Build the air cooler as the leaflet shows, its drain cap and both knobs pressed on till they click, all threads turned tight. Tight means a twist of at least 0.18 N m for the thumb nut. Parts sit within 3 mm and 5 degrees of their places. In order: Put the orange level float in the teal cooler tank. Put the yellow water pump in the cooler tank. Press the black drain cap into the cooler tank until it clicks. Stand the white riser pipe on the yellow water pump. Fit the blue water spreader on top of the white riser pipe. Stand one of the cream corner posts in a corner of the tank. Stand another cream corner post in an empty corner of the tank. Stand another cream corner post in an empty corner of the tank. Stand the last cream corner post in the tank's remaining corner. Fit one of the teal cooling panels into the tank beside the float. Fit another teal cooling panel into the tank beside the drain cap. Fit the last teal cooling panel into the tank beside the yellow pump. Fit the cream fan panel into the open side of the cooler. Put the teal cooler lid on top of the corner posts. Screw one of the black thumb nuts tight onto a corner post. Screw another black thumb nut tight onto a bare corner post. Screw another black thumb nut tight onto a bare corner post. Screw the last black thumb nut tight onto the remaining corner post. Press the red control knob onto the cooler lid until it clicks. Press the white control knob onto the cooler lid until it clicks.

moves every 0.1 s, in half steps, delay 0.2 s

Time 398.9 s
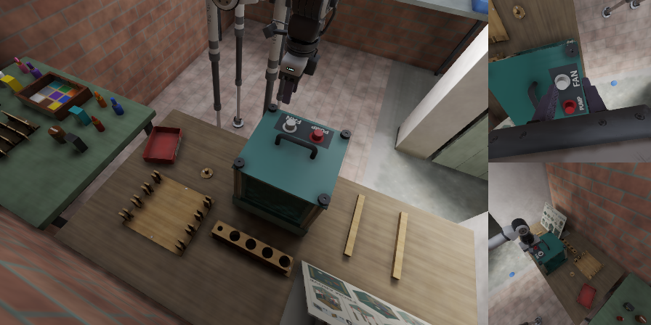C558 R530608374500600499545501589040e570569453

R482474549
R487484533
R494492517
R498498504
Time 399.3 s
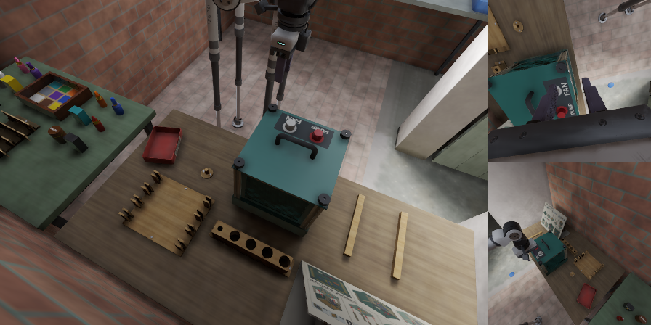C558 R526602384500600499545501589040e572566460

hold
hold
hold
hold
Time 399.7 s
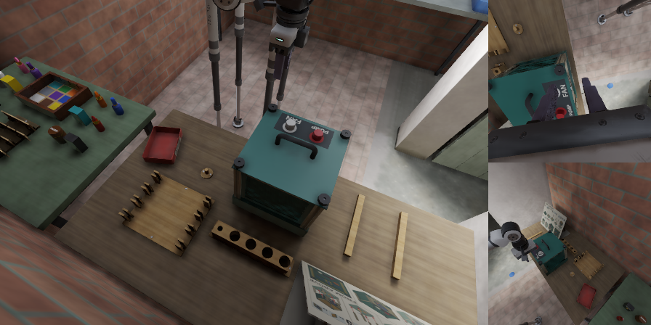C558 R526602385500600499545501589040e572566460

hold
hold
hold
hold
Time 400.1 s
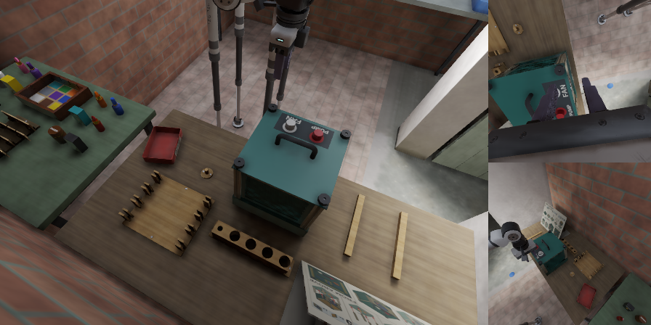C558 R526602385500600499545501589040e572566460

hold
hold
hold
hold
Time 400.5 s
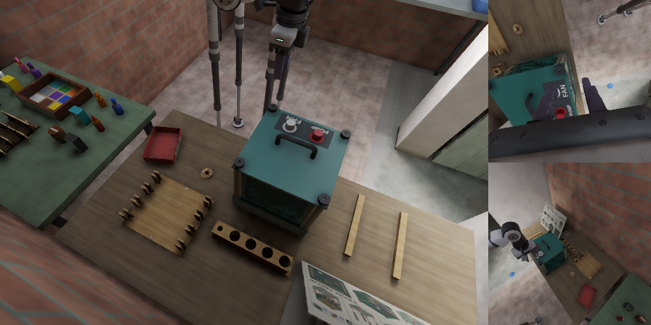C558 R526602385500600499545501589040e572566460

done
